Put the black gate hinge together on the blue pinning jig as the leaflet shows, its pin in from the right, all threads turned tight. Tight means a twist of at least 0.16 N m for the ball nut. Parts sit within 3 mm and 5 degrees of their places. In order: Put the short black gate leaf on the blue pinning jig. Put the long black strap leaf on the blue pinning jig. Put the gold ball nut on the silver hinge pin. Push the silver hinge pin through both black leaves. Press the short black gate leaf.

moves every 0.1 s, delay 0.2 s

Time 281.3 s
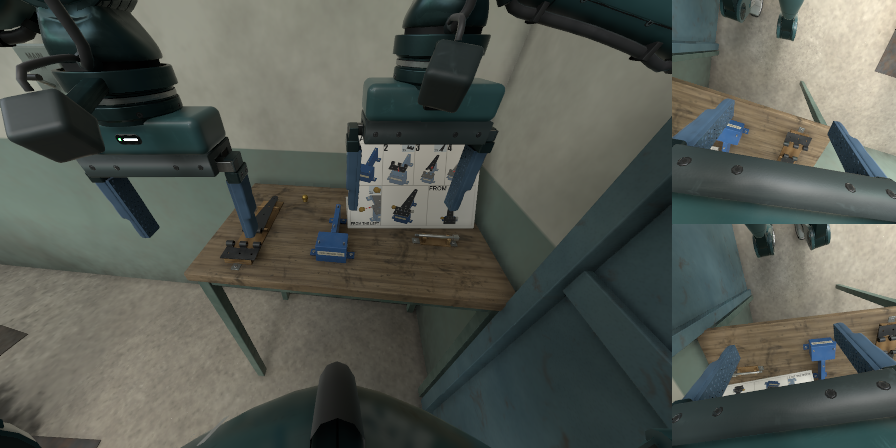C540 R520540305500600500400500500110e592505293 L461545299500600500400500499110e391503275

hold
B501501499
B503505495
B505510491
B508515486
B511519482
B514523477
B516526474
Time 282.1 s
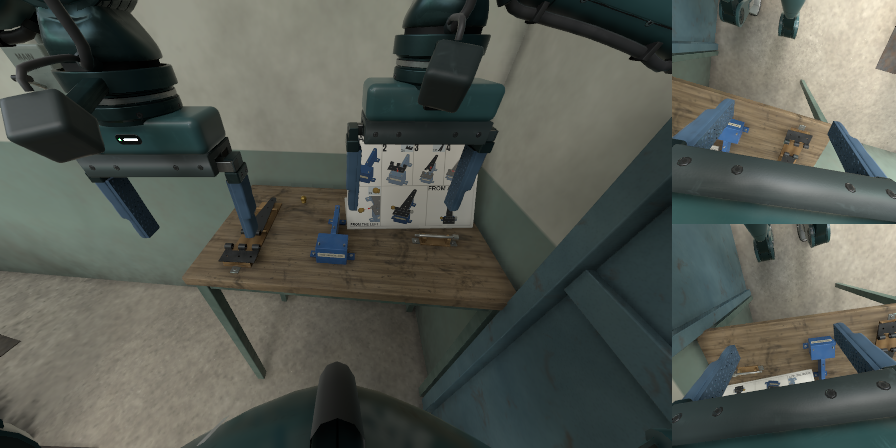C540 R520540305500600500400500500110e592505293 L461545299500600500400500499110e391503275

B518529471
B520532468
B521535466
B522537464
B523537463
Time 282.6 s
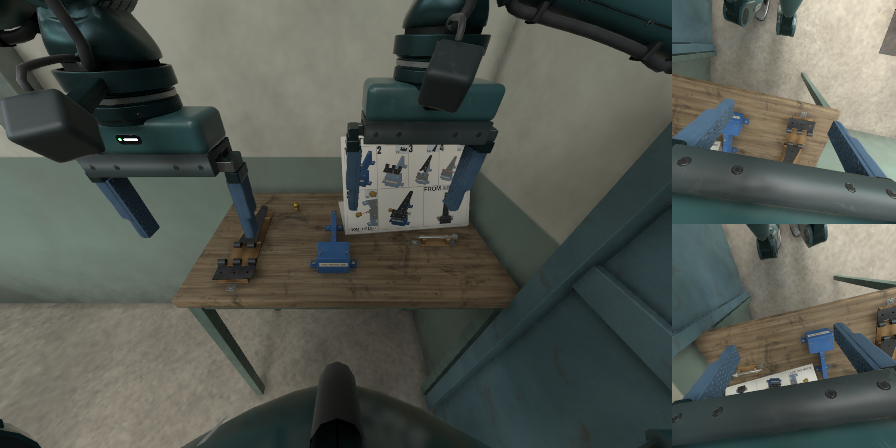C540 R520540305500600500400500500110e592505293 L461545299500600500400500499110e391503275

B523537463
B523537464
B522537464
B521535465
B520533467
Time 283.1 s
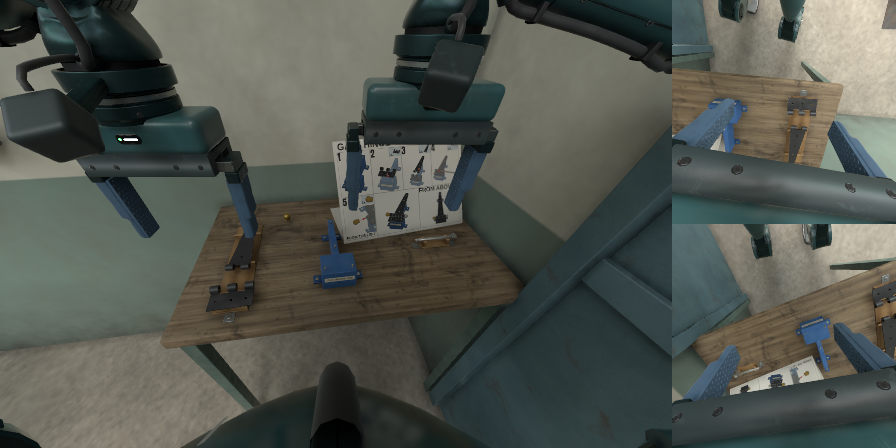C540 R520540305500600500400500500110e592505293 L461545299500600500400500499110e391503275

B519530470
B517527473
B514524477
B511520481
B509515485
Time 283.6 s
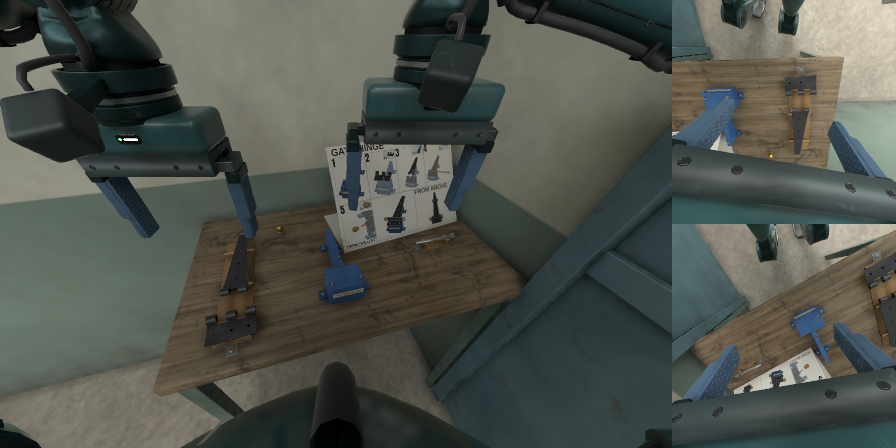C540 R520540305500600500400500500110e593505293 L461545299500600499400500499110e391503275

B506511489
B504506494
hold
hold
hold
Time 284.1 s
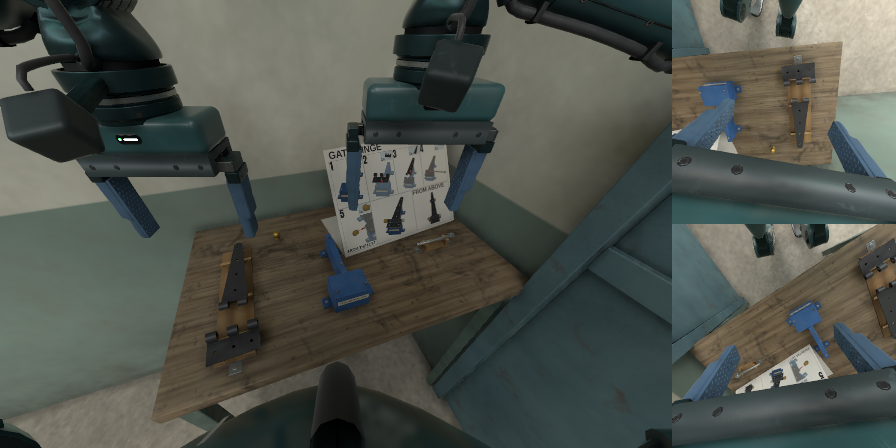C540 R520540305500600500400500500110e592505293 L461545299500600499400500499110e391503275

hold
hold
R500498500 L500498500
R500493500e500493500 L500493500e500493500
R500484500e500484500 L500485500e500484500
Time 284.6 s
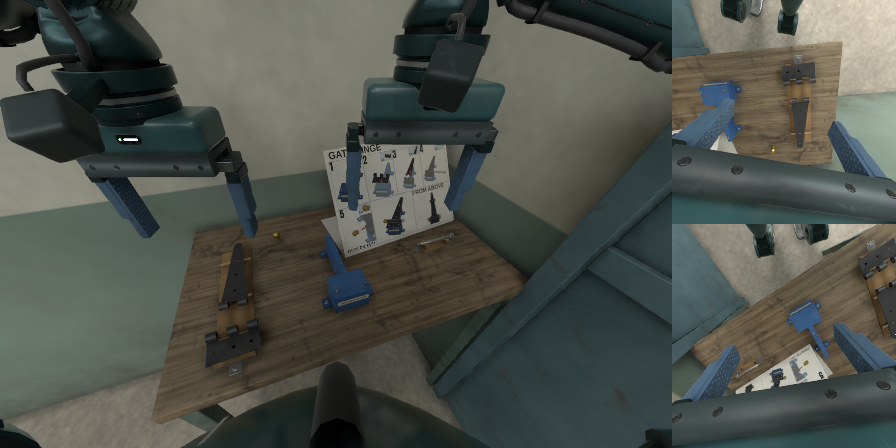C540 R520540305500600500400500500110e592505293 L461545299500600500400500499110e391503275

R500477500e500478500 L500477500e500478500
R500473500e499476500 L500473500e501477500
R500475500e499477500 L500475500e501477500
R500478500e500478500 L500478500e500478500
R500479500e500479500 L500479500e500479500
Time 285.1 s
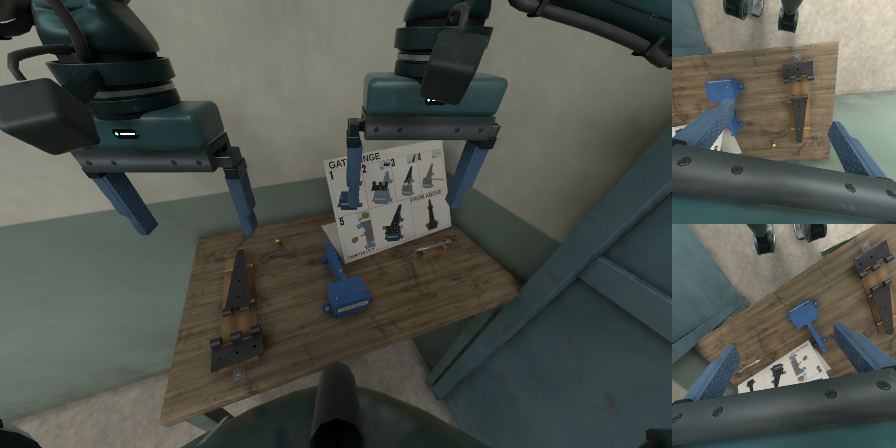C540 R520539305500600500400500500110e592505293 L461544299500600500400500499110e391503275

R500481500e500480500 L500481500e500480500
R500487500e501482501 L500487500e499482500
R500495500
hold
L500500500
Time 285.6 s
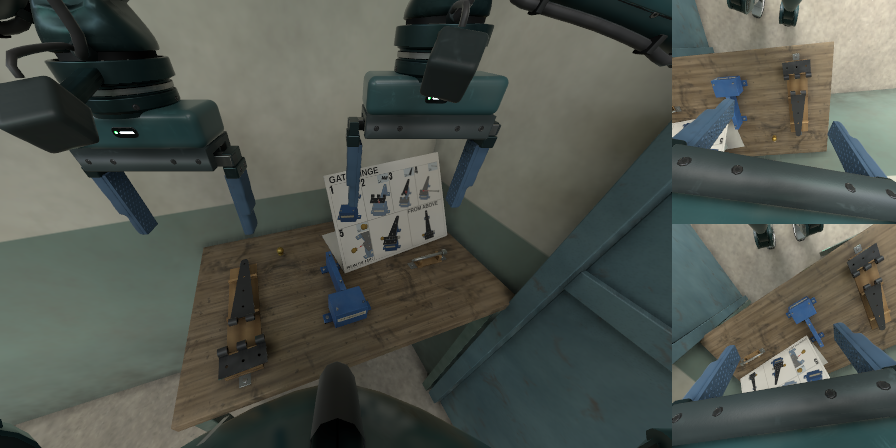C540 R520539305500600500400500500110e592505293 L461544299500600500400500499110e391503275

hold
hold
R506508506501503501460 L498512500500498500500
R512518513501507502460 L496526501500497500500
R519528521502511503460 L494540503500495500500
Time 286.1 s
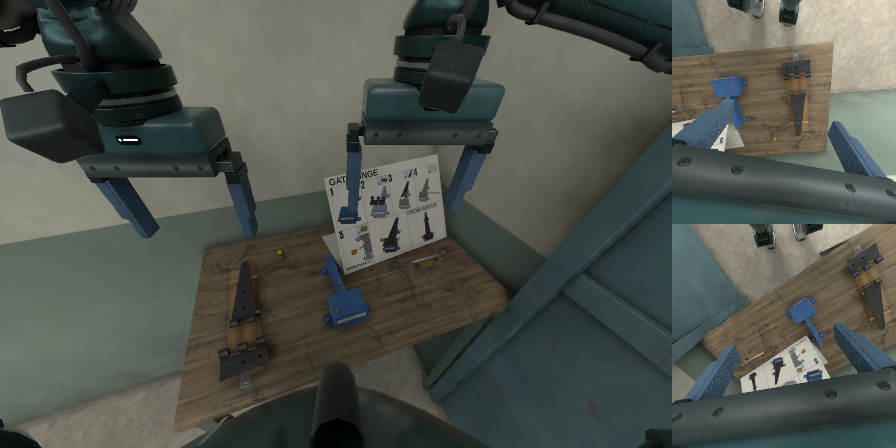C540 R520540305500600500400500500110e592505293 L461545299500600500400500499110e391503275

R523533525502514503460 L493548503500494500500e490519501
R525536527503515503500 L492552502500493500500e490520501
R525537527503516503500 L491553502500493500500e490521501
R525537527503516504500 L491553502500493500500e492522502
R526537527503515504500 L491553502501493500500e493522502
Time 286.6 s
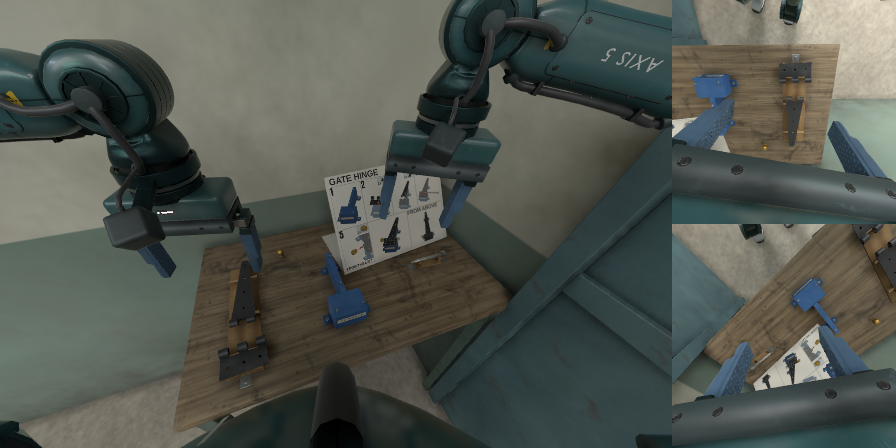C540 R530554316496600504402495520073e603515291 L458566299500600499401500490110e386512276

R526537528503515504500 L492553502501493500500e494523503
R526537527503515503500 L492553502500493500500e495523504
R526537527503516503500 L491553502500493500500e497523504
R527537528504516503500 L491553502501493500500e498523504
R527537528504515504500 L492551501501493500500e500522505
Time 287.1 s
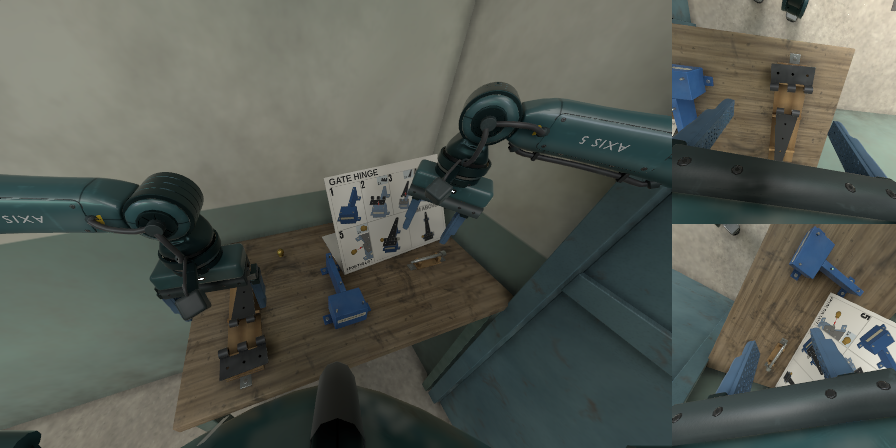C540 R543574331491599510412487547060e613527286 L453595300500600499403500477110e383524278

R526537527503515504500 L493546501500494500500
R526537527503515504500 L494536502500496500500
R527537528503516503500 L495525501500497500500
R527536528503515503500 L498512501
R526536527504515503500 L500504500
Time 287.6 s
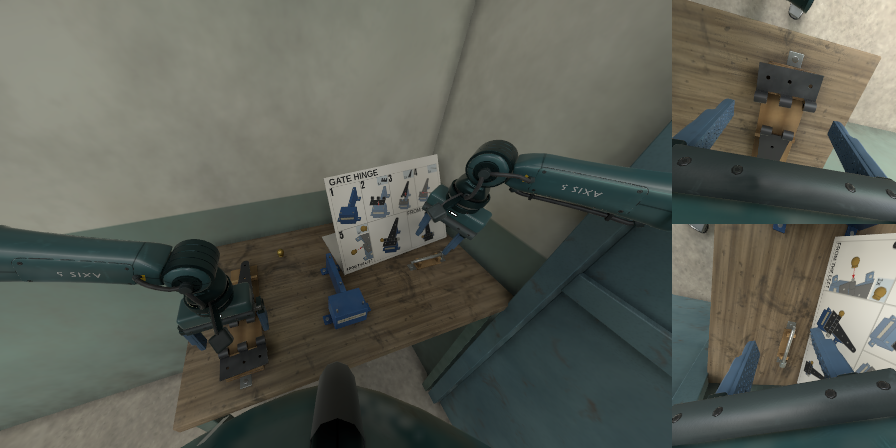C540 R557594345488597519430478568060e618537282 L449620301500600499406500467110e383535280

R526537527504515504500
R526536527503515504500e496513504
R525534527503515503500
R523531525503514503500
R518524519503510502500
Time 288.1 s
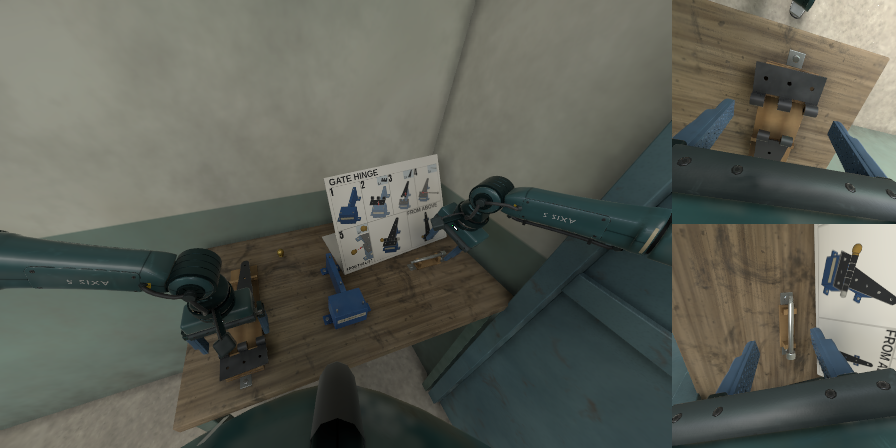C540 R571614360488596527454470584060e617545283 L449623301500600500406500465110e383537281

R512516513502507502500
R505508507
hold
hold
hold
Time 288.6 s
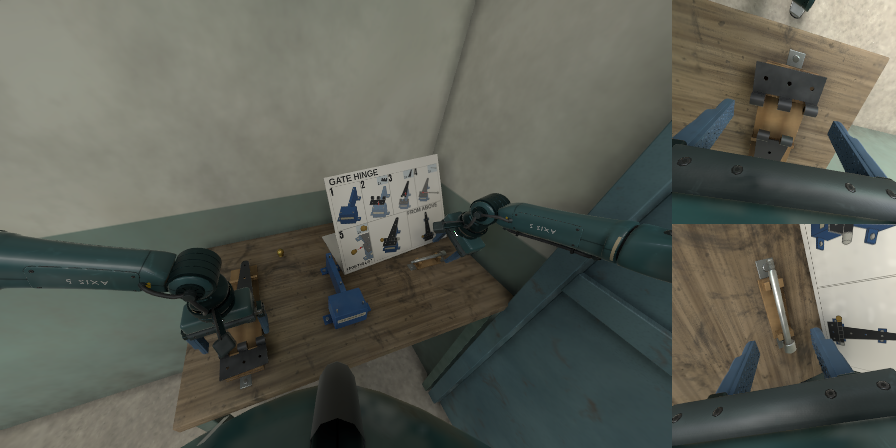C540 R579626369489594532470466589060e614550285 L449623301500600500406500465110e383537281

L500512498
L500525496
L500530497
L501527498501500500500
L500523499
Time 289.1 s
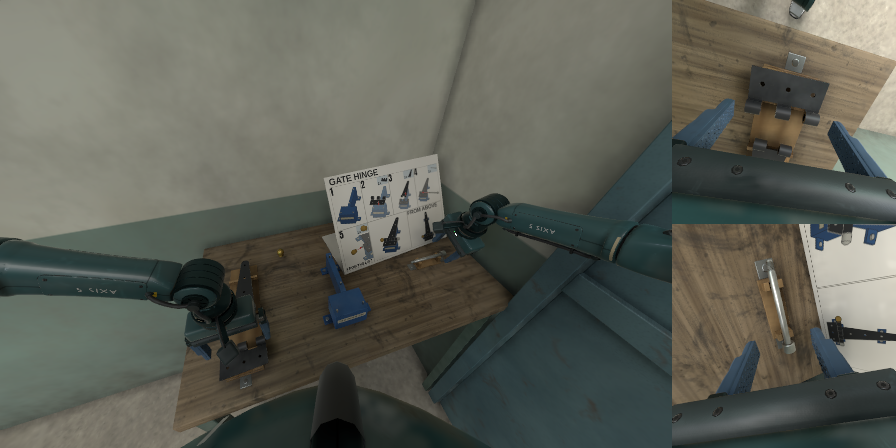C540 R579625369489594532469466589060e614550285 L449630300500600499406500465110e384539282

L500519500e505508505
L500511500e503504503
Le501501501
R500500500
hold
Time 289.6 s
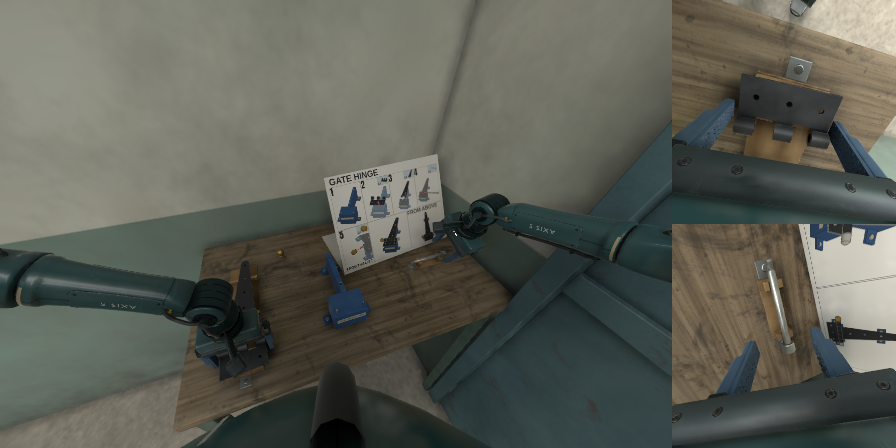C540 R579625369489594532469466589060e614550285 L449639299500600500406500465110e386545284

L500500500500500500460
L500500500500500500460
L500500500500500500460
L500500500500500500460
L500500500500500500490
L500500500500500500490
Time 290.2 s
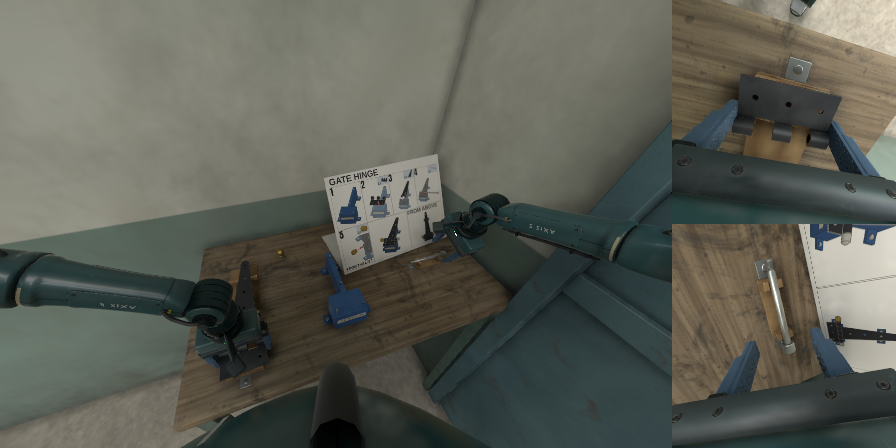C540 R579625369489594532469466589060e614550285 L449639299500600500406500465100e386545284

L500500500500500500490
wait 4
L500487500
L502473501
L509462505
L519459510
L532468517e522483523
L543481522500501500500e535489533
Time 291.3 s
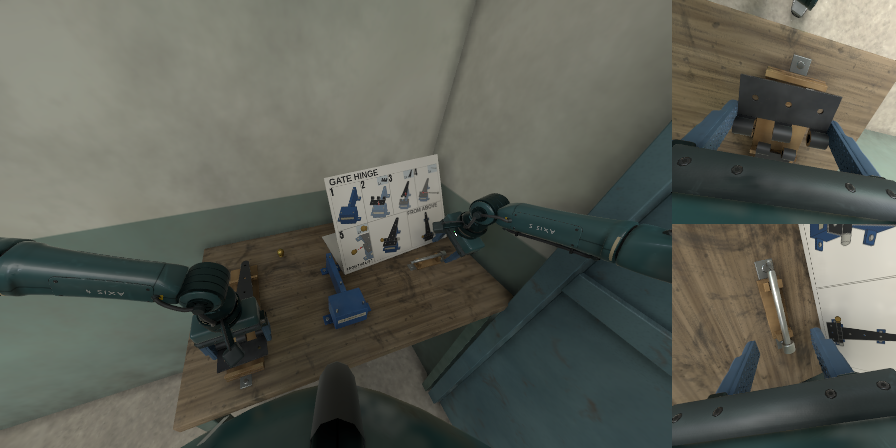C540 R579625369489594532469466589060e614550285 L451628301500600500406500465100e385541283

L549491525e545496536
L550495526500502499500e544500531
L549496525e546501527
L548496525
L549498526501501500500
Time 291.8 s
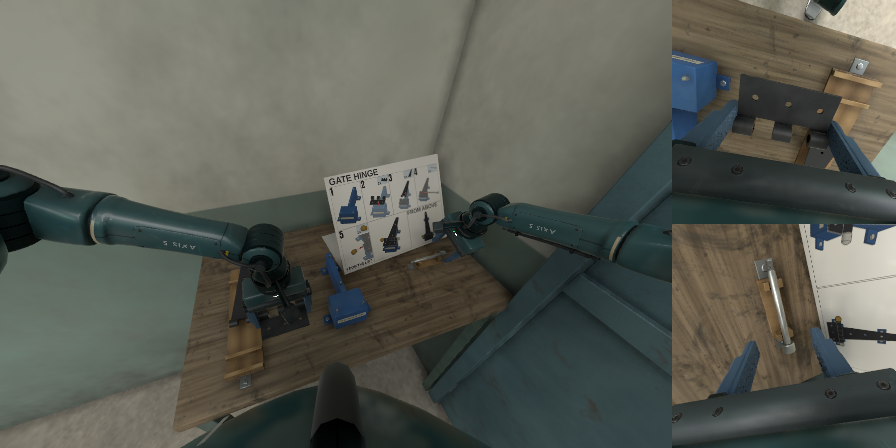C540 R579625369489594532469466589060e614550285 L474620313500600500406500467100e404536299

L548501526
L547503524500501499500
L543505522
L533505518
L522504513
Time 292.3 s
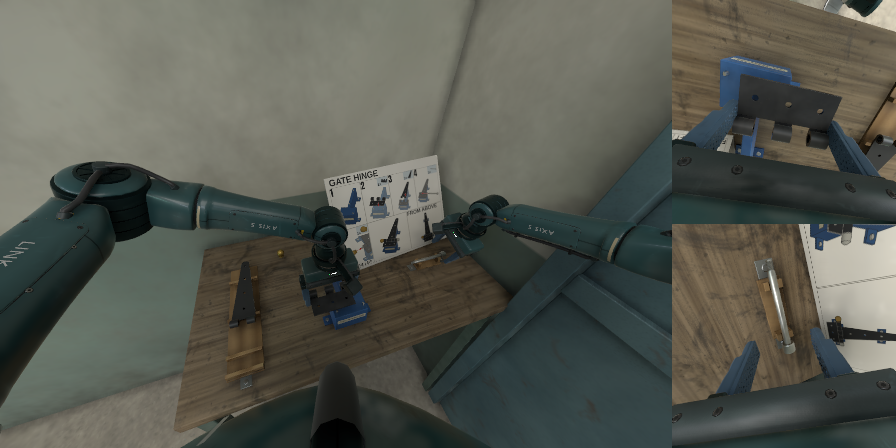C540 R579626369489594532469466589060e614551285 L500621326500600500405500468100e428540309

L510502507
hold
L500499501
hold
L500500499
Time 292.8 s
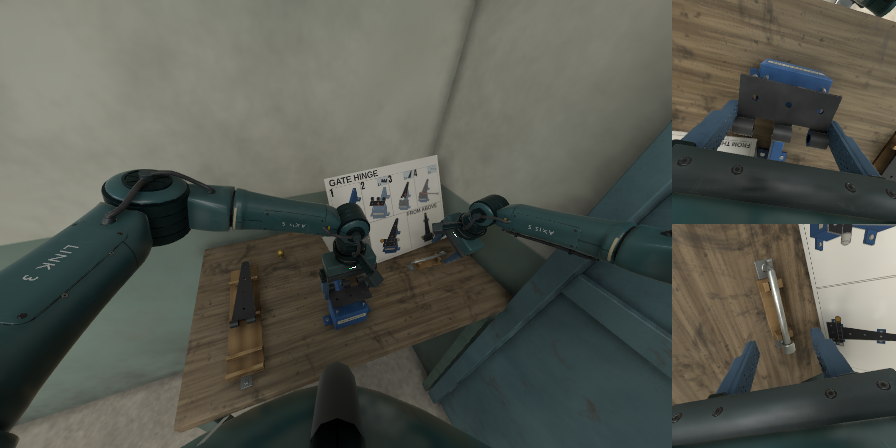C540 R579626369489594532469466589060e614551285 L508623331500600500405500469100e439543310

L500503496
L499505492500500501500
L499505491
L500505492
L500506495
L500507498
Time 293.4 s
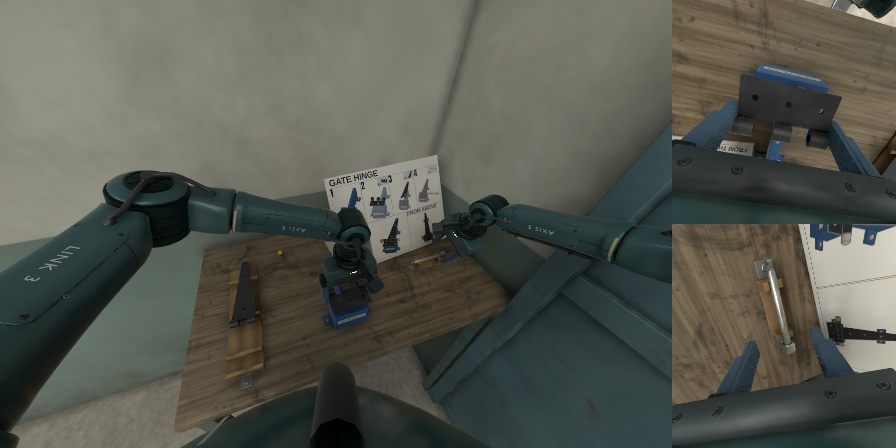C540 R579626369489594532469466589060e614551285 L508624328500600501405500469100e439544310

L500507500
L500507500
L500506500
L500506501
L500504501
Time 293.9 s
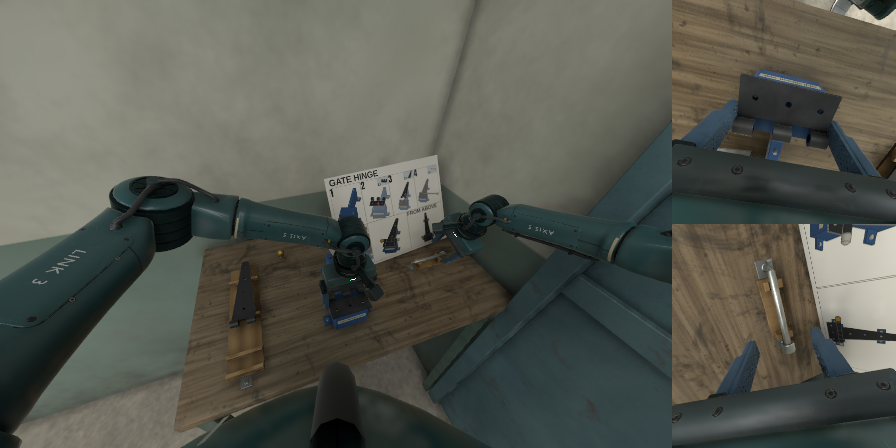C540 R579626369489594532469466589060e614551285 L508628327500600500405500469100e440546310

hold
hold
L500500500
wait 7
L500500500500500500510
hold
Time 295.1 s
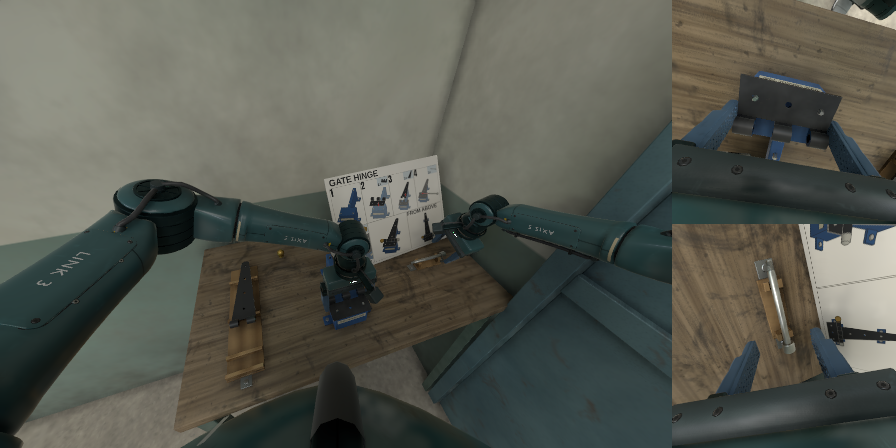C540 R579626369489594532469466589060e614551285 L508630327500600501405500468100e440547310

hold
hold
L500497500
L500486500
L495476501500500500475
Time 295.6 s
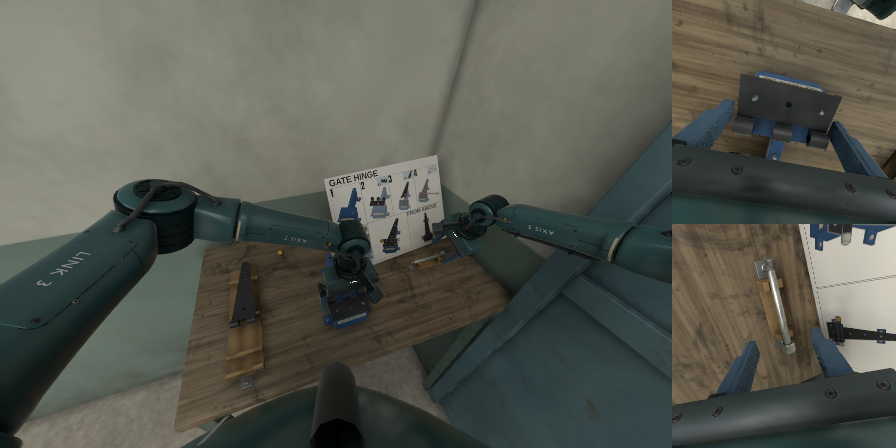C540 R579626369489594532469466589060e614551285 L508630327500600501405500468110e440547310

L479475503
L463480504
L451489506500501500500
L446497506
L444501506
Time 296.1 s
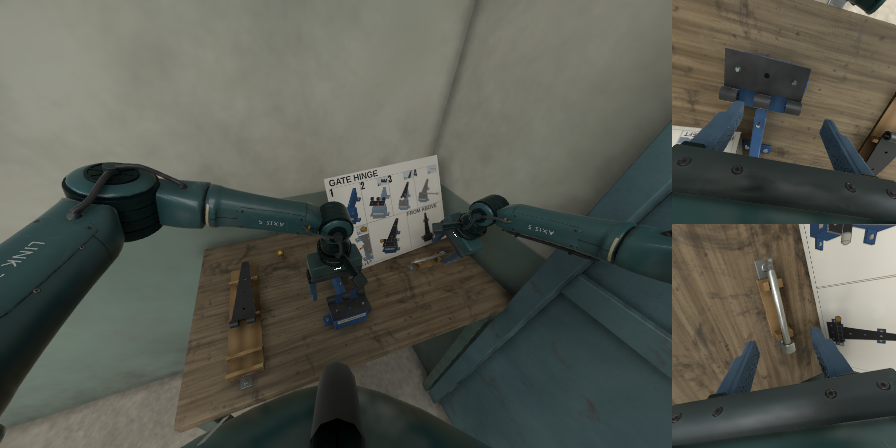C540 R579626369489594532469466589060e614551285 L497619328500600501405500469085e431541309

L444501506499501500500
L444501506
L444503506500501500500e461495478
L445507506
L447511506
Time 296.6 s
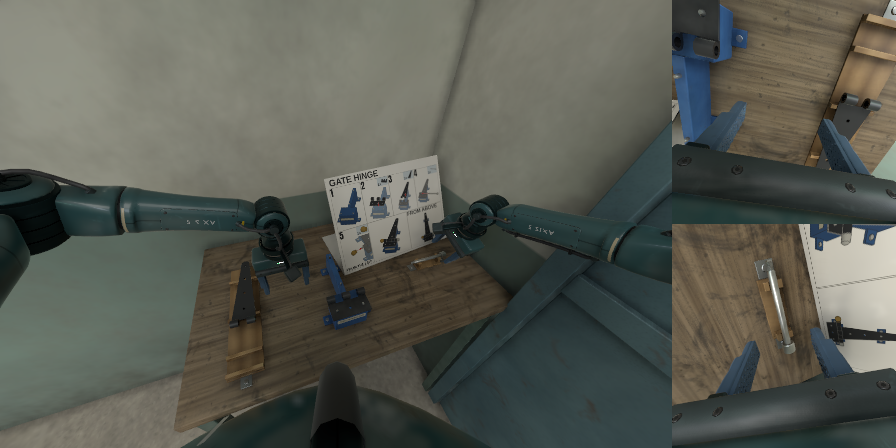C540 R579626369489594532469466589060e614551285 L468619331500600500405500470085e406539301

L450517505499501501500
L455521505
L467518504
L478512503
L489506501
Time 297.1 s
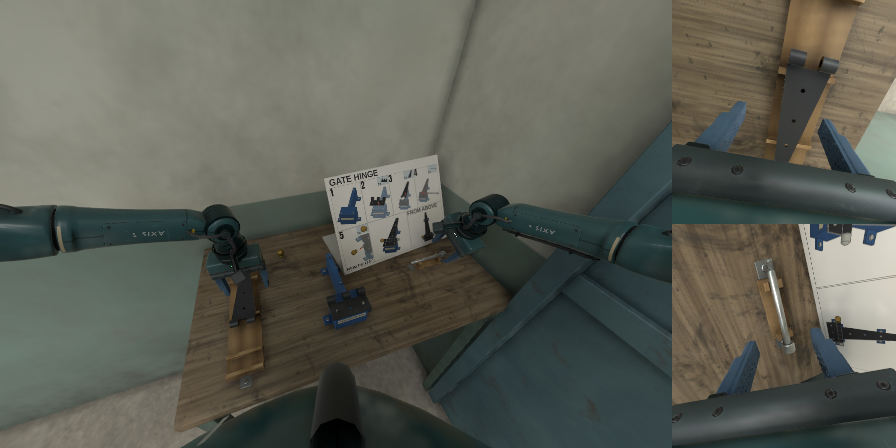C540 R579626369489594532469466589060e614551285 L442627334500600500404500472085e391540289

hold
hold
hold
hold
L499508504500500500481
L498515507
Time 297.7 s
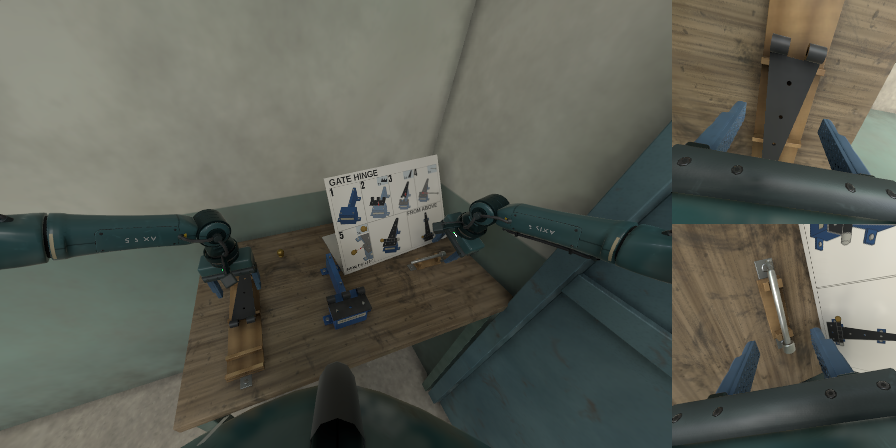C540 R579626369489594532469466589060e614551285 L438629334500600500404500472085e389542287

L499519506
L499518503
L500516501
L500513501
L500508500
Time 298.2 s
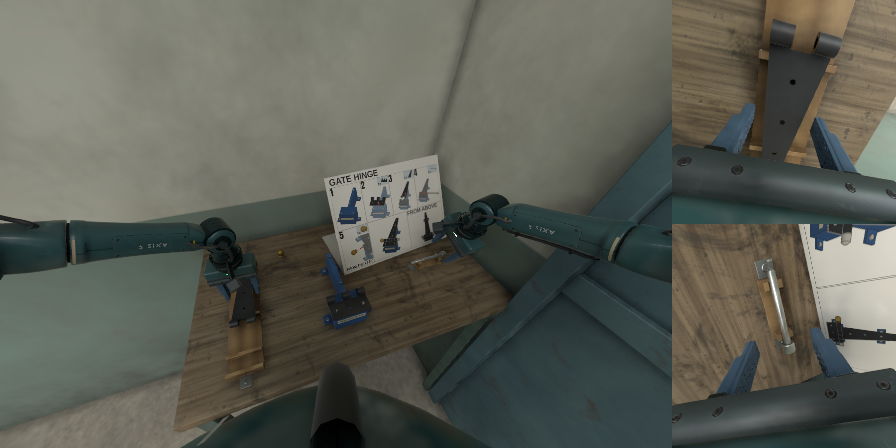C540 R579626369489594532469466589060e614551285 L437637336500600500404500472066e391545289

hold
hold
L500500500501499500460
L500500500500500500460
L500500500500500500460
L500500500500500500460
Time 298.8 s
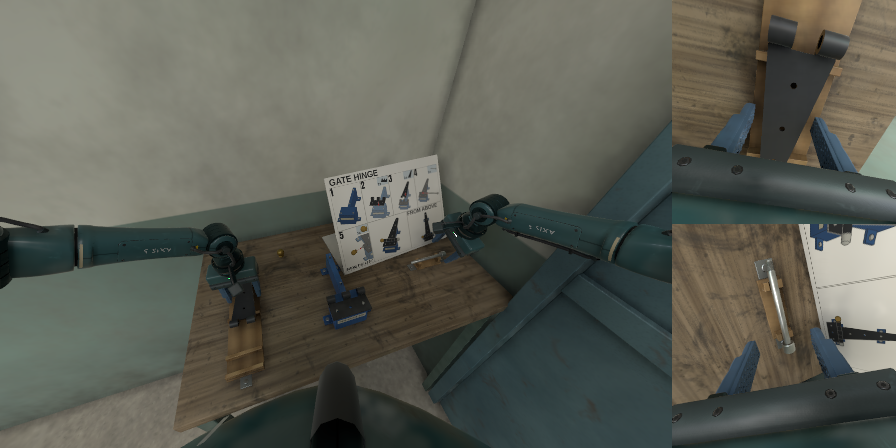C540 R579626369489594532469466589060e614551285 L437640336500600500404500471064e392547290

L500500500500500500460
L500500500500500499490
L500500500500500499490
L500500500500500500490
hold
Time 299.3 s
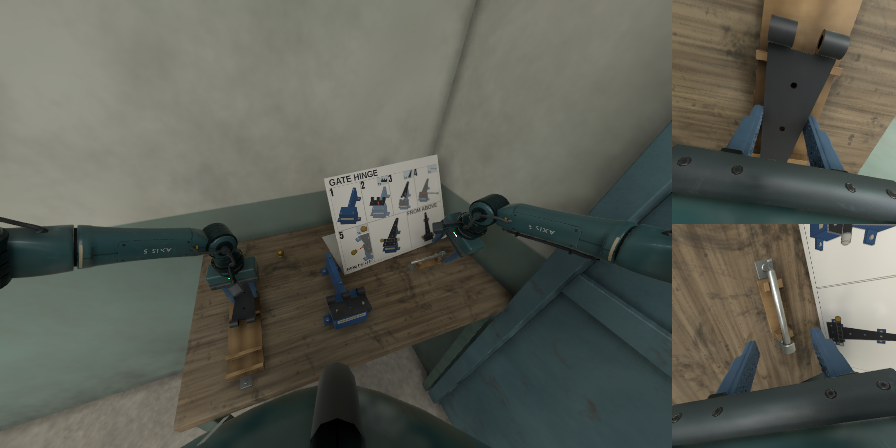C540 R579626369489594532469466589060e614551285 L437640336500600500404500471047e391547290

hold
hold
hold
L500487500e498490499
L502473500
L511460502
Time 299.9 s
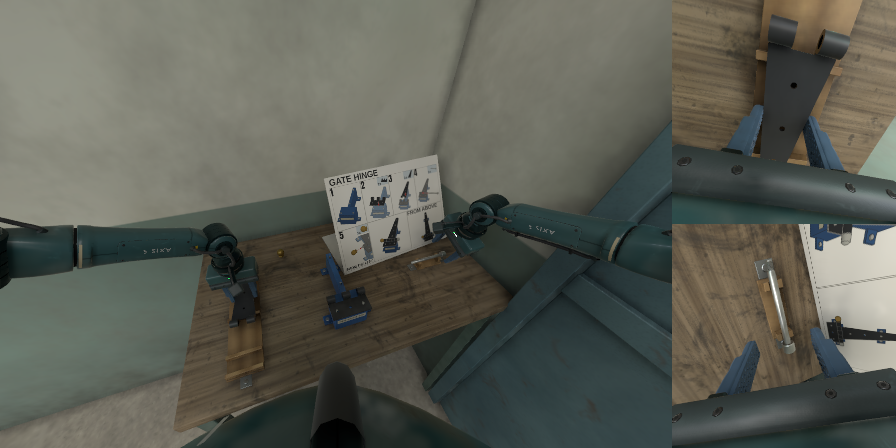C540 R579626369489594532469466589060e614551285 L437640336500600500404500471047e392547290

L522457502
L538466505500499500500
L549481506
L555491507499498500500
L555494507e539498525
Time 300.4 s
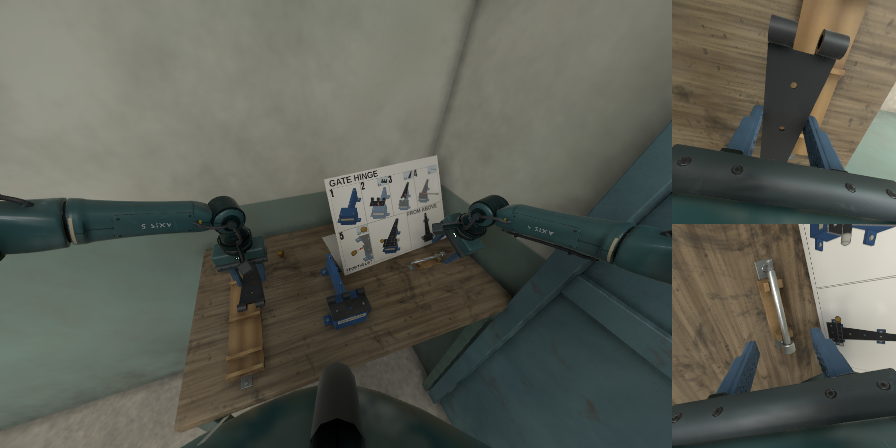C540 R579626369489594532469466589060e614551286 L449623338500600500404500470047e393540292

L556497506500499499500e541500523
L555498507e544502521
L553502507
L549505506
L539505504
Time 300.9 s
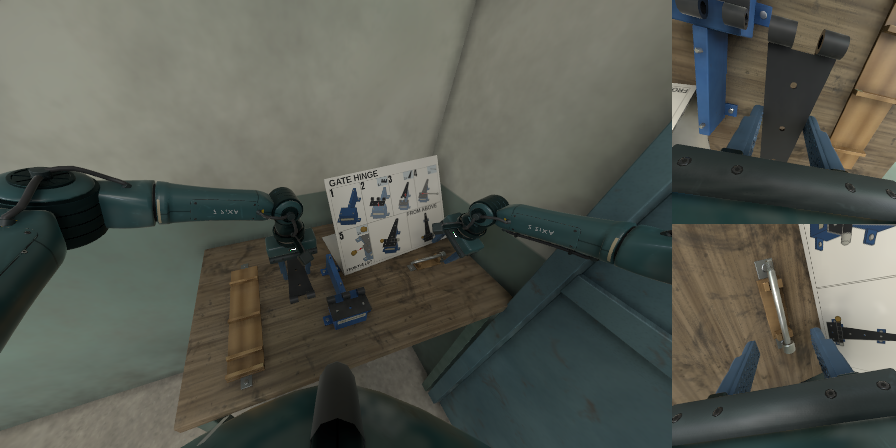C540 R579626369489594532469466589060e614551285 L478621342500600500405500469047e414540304

L527503503
L513501502
hold
hold
hold
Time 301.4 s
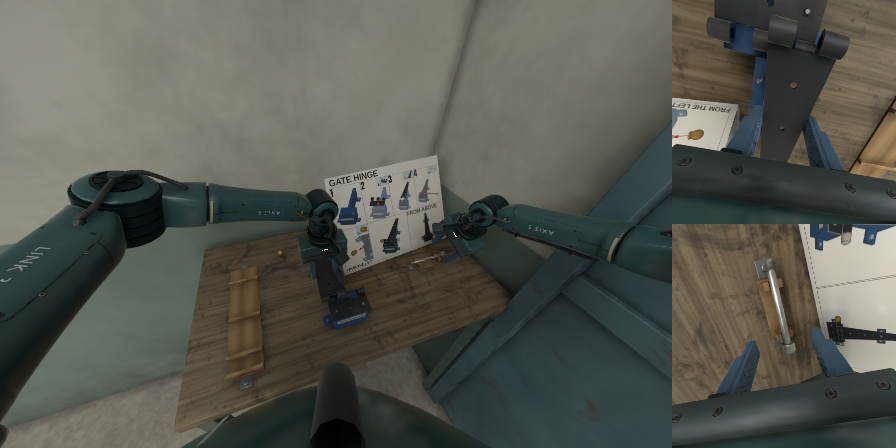C540 R579626369489594532469466589060e614551285 L493623343500600500405500469047e430543309

L505500504500499500500
L510500507
L513500508
L513500508
L513500507
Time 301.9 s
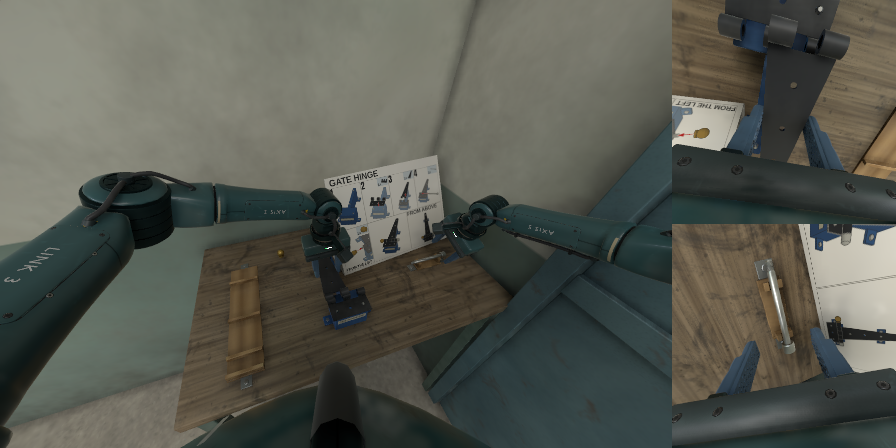C540 R579626369489594532469466589060e614551285 L495623345500600500405500468047e433544309

L511500506
L506502504
L502504502
L500505500
L500506500
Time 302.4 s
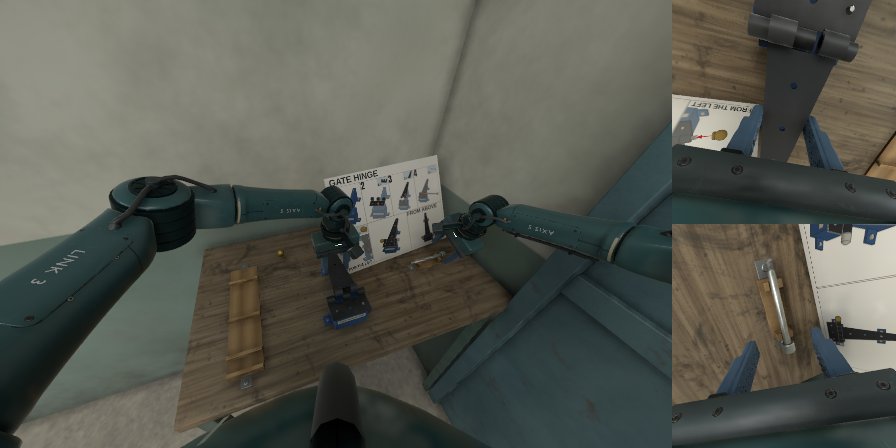C540 R579626369489594532469466589060e614551285 L501624349500600500405500468047e440546310

L500506500
L500506500
L500506500
L500506500
L500506500
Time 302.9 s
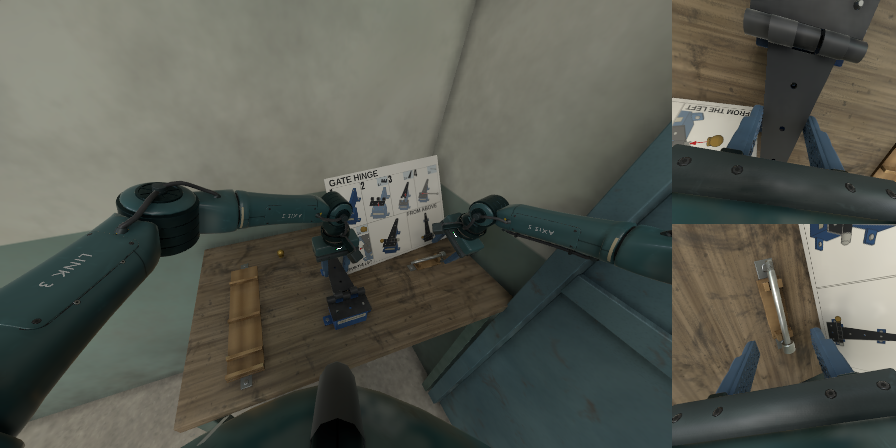C540 R579626369489594532469466589060e614551285 L501628349500600500405501468047e441548310

L499506500
hold
hold
L500499500
hold
hold
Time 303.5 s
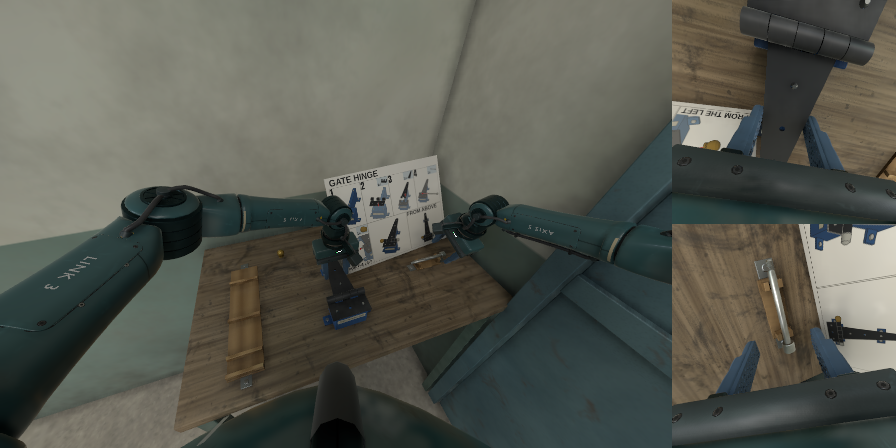C540 R579626369489594532469466589060e614551286 L501630349501600500405501468047e441549310

hold
L500500500500500500523
hold
hold
hold
hold
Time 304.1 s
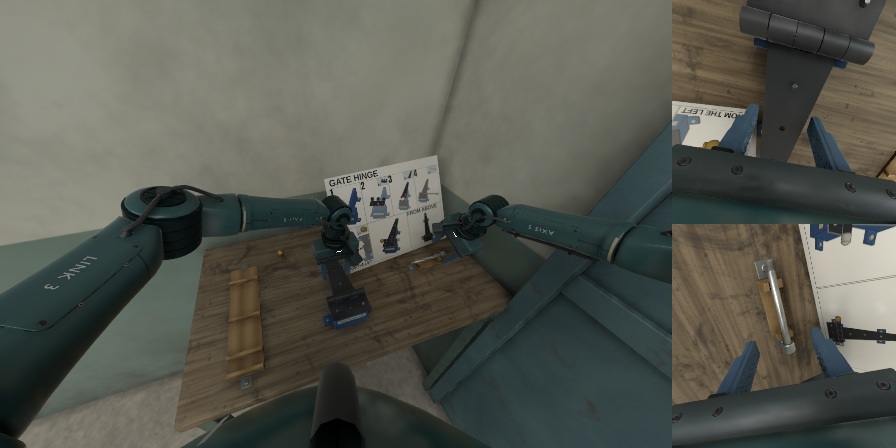C540 R579626369489594532469466589060e614551285 L501630349500600500405500468062e441549310

hold
L500496500
L499485500
L492476502
L477475506
L463481511
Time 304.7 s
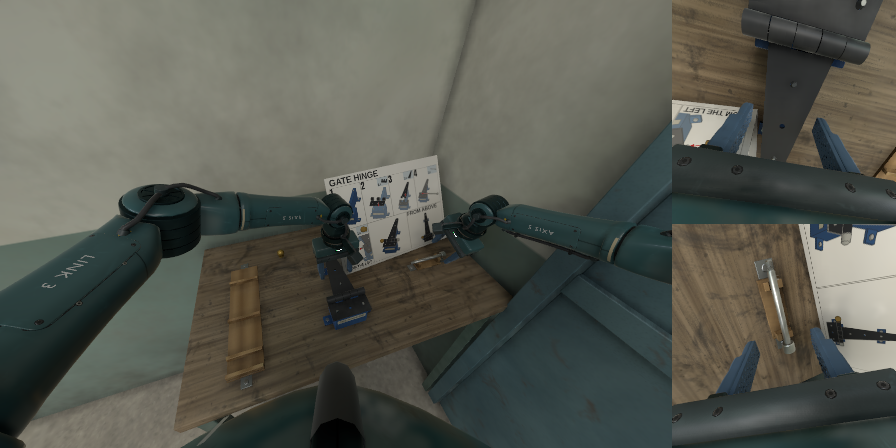C540 R579626369489594532469466589060e614551285 L501627349500600500405500468070e440548310

L453491517501500500500
L451500522503500501490
L452506528506500503500
L456509534509500504500
L459512538511500504500
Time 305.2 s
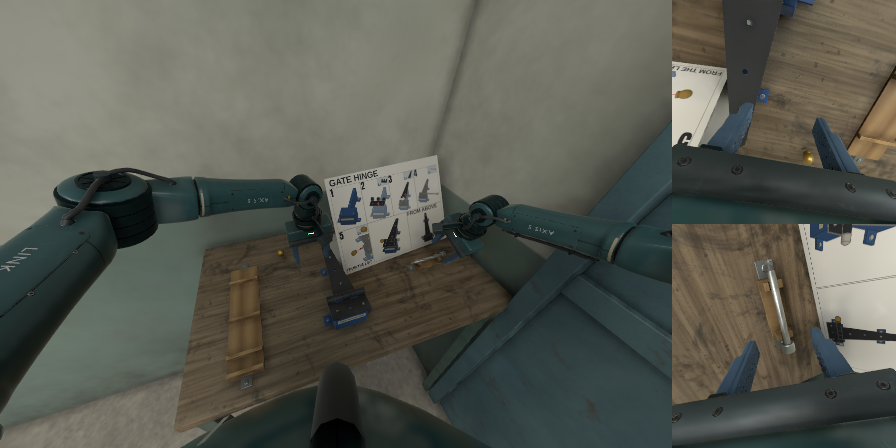C540 R579626369489594532469466589060e614551285 L482620356500600502405501468069e426543308

L461516538512500504500
L464523532510500503500
L470525525507500502500
L477523517504500502500
L487515509
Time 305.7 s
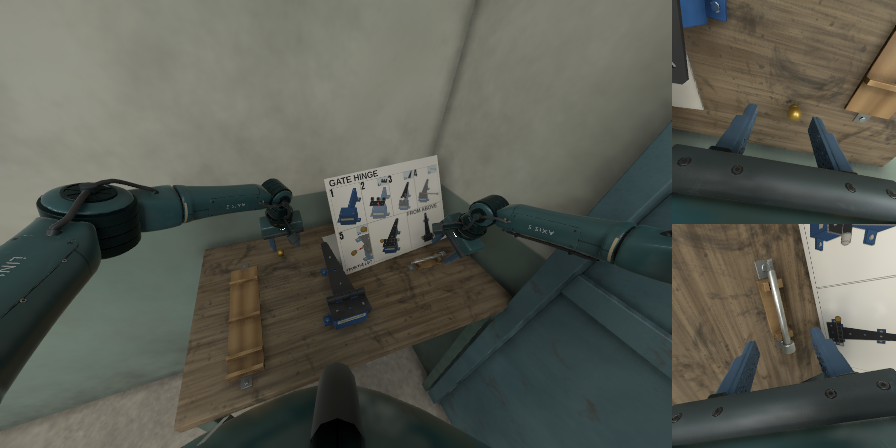C540 R579626369489594532469466589060e614551285 L460627374494598520405500468060e421547307

L495507504
L499502501
hold
hold
R508504504500501500475 L501508501500500500478
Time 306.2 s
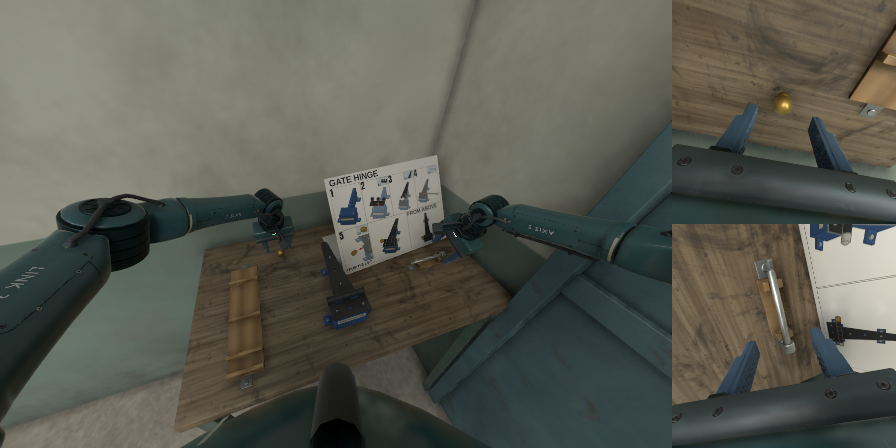C540 R579626369489594532469466589060e614551285 L453634379492597523405500468060e422552306

R517509508 L502515502
R520515511500501500500 L502519501
R517518512 L501516500
R510517510 L500509500
R504516507
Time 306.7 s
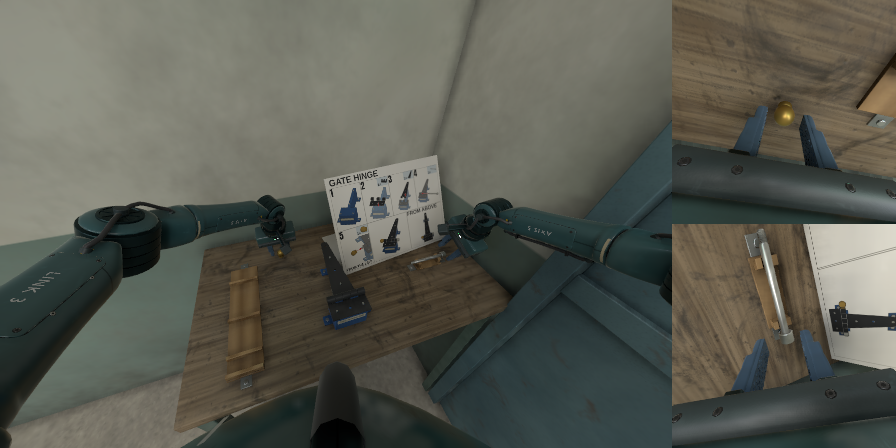C540 R585631373489594532471466589035e613553286 L454640379492597523405500468038e424555306

R500515505 L500500500
R498513505
R499508503
hold
hold
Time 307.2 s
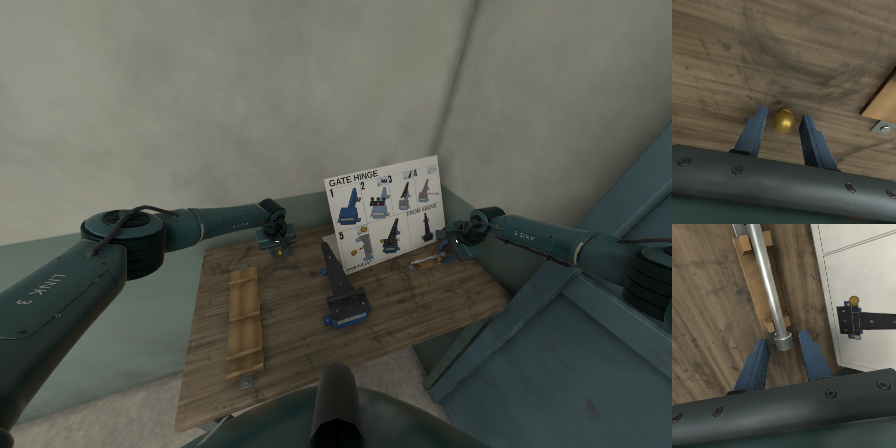C540 R587639376489594532471466589035e608558290 L454642379492597523405500468038e425557306

hold
R500500500500501500465 L500500500500500500462
hold
hold
hold
hold
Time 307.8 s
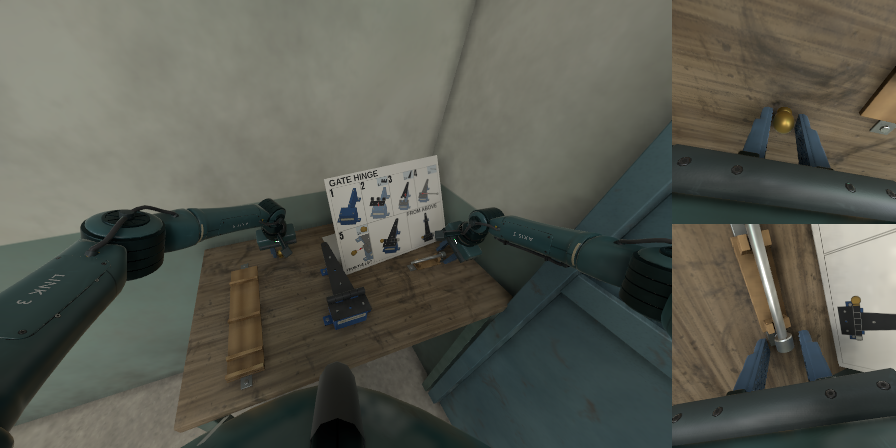C540 R587639376489594532471466590035e607559290 L454642379492597523405500468023e425557306

hold
hold
hold
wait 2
R501488496 L500487500
R500477491 L500473500500499500500
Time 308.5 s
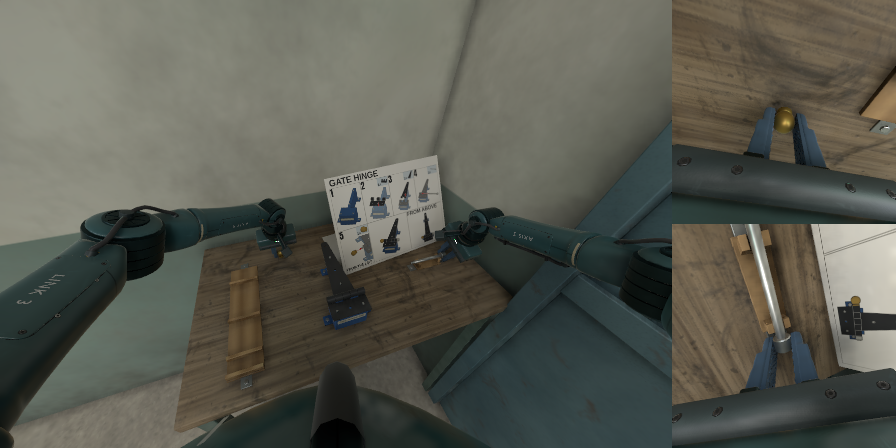C540 R587639376489594532471466590018e607559290 L454642379492597523405500468022e425557306

R492471482 L502460496499498497500
R481474474500499500500 L505458490497496494500
R469484470 L507469485495494490500
R460495469 L509486481493492486500e482493495
R456502469 L510497479492491485500
